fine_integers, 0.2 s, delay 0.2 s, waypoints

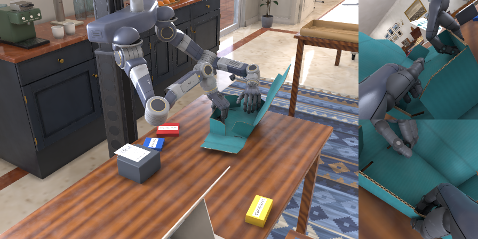R 447 -99 785, -23 1 -97, 97 -2 -23, 0, tips 15 39 124, 21 52 124, 4 53 124, -12 52 121, -28 88 110. L 561 17 777, 4 -51 -86, -17 84 -51, 0, tips 60 -93 84, 23 -58 116, 5 -60 123, -12 -57 117, -31 -56 103. Base. Camera 820 -1569 1596, -31 82 -48, 94 34 -3
44711,-9872,78466,-21253,-20741,2368,0,1512,3933,12352,2052,5189,12422,427,5260,12408,-1232,5207,12107,-2757,8758,10971,56112,1741,77727,2807,-30065,8370,0,5997,-9336,8392,2259,-5813,11585,538,-6033,12289,-1182,-5661,11661,-3147,-5573,10326,0,0,0

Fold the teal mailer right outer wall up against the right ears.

44719,-9857,77939,-21254,-20620,2425,0,1897,6620,11057,1975,3884,11827,430,4711,12141,-1224,5078,12074,-2708,8896,10965,55418,534,77234,5166,-30183,8423,0,5993,-9329,8398,2258,-5750,11584,521,-6022,12253,-1184,-5572,11673,-3151,-5625,10324,-12,3,3
